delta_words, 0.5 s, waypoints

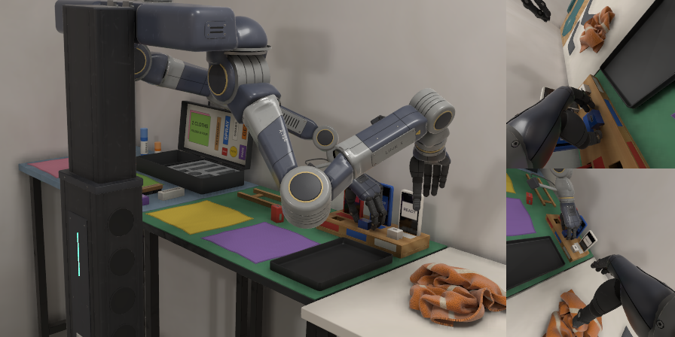R 365 424 1421, 0 100 0, 30 0 95, 96, tips 15 -12 123, 21 106 124, 4 106 125, -13 107 122, -28 104 102. L 305 573 1703, 20 97 16, -67 2 74, 46, tips 15 -17 124, 24 -78 125, 6 -77 126, -10 -41 62, -22 -40 56. Base. Camera 628, 1 25 97, 100 -2 0

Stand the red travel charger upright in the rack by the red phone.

Rt500500500 L left 47 up 35 away 16 cw 2 close 1t500500500i500501500m500500500r500500504l500500503 B500500500
